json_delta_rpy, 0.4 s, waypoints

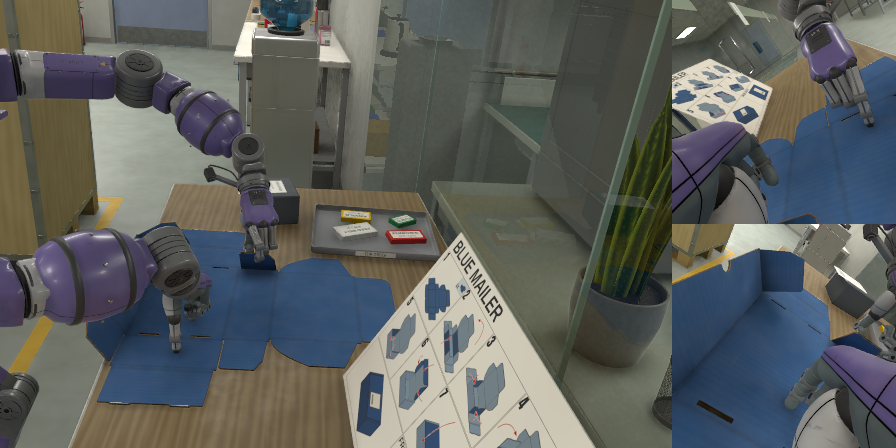R 530 -112 17, 1 1 -100, 9 100 1, 51, tips 15 1 124, 14 89 126, 6 44 73, -10 40 65. L 631 66 56, 7 -23 -97, -29 93 -24, 30, tips 17 -15 107, 16 -78 108, 6 -44 74, -10 -40 66. Base. Camera 715 -982 636, 6 90 -42, 100 -3 8

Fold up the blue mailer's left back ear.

{"right": {"position": {"x": -2.2, "y": -0.5, "z": -11.0}, "rotation": {"roll": -1.2, "pitch": 0.6, "yaw": 0.3}, "grip": 0.56, "thumb": {"thumb_x": -0.1, "thumb_y": -0.2, "thumb_z": 0.4}, "index": {"index_x": 1.3, "index_y": 4.1, "index_z": -0.2}, "middle": {"middle_x": 0.0, "middle_y": 0.0, "middle_z": 0.1}, "ring": {"ring_x": 0.0, "ring_y": 0.0, "ring_z": -0.8}}, "left": {"position": {"x": 9.8, "y": -28.6, "z": -30.3}, "rotation": {"roll": 2.1, "pitch": 0.5, "yaw": 2.9}, "thumb": {"thumb_x": -0.5, "thumb_y": 0.4, "thumb_z": -0.2}, "index": {"index_x": 0.0, "index_y": -0.1, "index_z": 0.0}, "middle": {"middle_x": 0.0, "middle_y": -0.6, "middle_z": 0.1}, "ring": {"ring_x": 0.0, "ring_y": 0.0, "ring_z": 0.7}}, "base": {"forward": 0.0, "left": -0.1, "turn_left": 0.0}}
